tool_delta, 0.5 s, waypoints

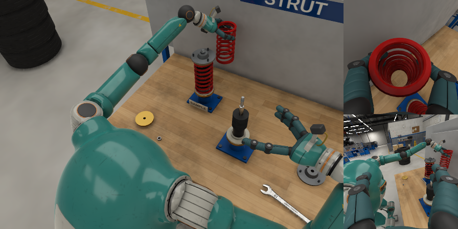R 177 590 421, -69 7 72, 72 12 68, 126, tips 0 -75 146, 12 74 147, -12 74 147. L 178 750 1080, 80 58 15, 18 0 -98, 64, tips 0 43 144, 12 -35 145, -12 -42 146. Base. Camera 1076, -9 77 63, 99 12 0

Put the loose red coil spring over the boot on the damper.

R501498500500500500500 L617649430483500512485t500465492i500528494m500536491
